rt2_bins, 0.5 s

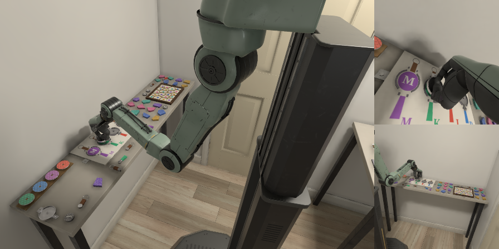R 622 -265 33, -2 -8 -100, 89 -46 2, 0, tips 23 46 129, 26 64 131, 8 54 76, -14 52 67. Base. Camera 79 523 787, 13 -79 -60, -98 -18 3

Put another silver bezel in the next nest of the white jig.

0 128 124 119 128 128 128 255 128 126 130 127 130 129 128 128 130 128 128 129 128 128 128
